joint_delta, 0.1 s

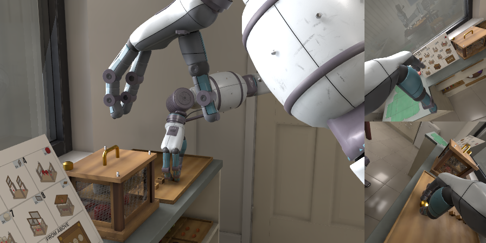R joints 108 54 -90 99 110 -59 -53, 692 -185 30, 0 -3 -100, 2 100 -3, 18, tips 21 37 153, 34 75 156, 9 75 154. L joints 12 79 65 120 90 -103 19, 459 546 410, 0 1 -100, -100 2 0, 119, tips 21 14 152, 30 -130 154, 6 -130 154. Torso joints 427. Base. Camera 230 1171 543, 30 -93 -23, -95 -31 0

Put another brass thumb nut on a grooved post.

R504502504503501494505485t501507498i499495498m500498499 B500500500
